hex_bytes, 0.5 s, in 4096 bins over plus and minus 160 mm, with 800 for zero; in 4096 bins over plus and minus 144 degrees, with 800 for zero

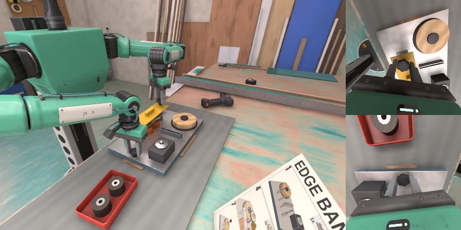R -153 454 491, -1 100 0, -95 -1 33, 34. L -62 361 755, 0 100 0, 57 0 -82, 34. Base. Camera 1317, 0 51 86, 100 1 0

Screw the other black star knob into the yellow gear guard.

7F68096597FF800736C80800800800800800800C6F800800800
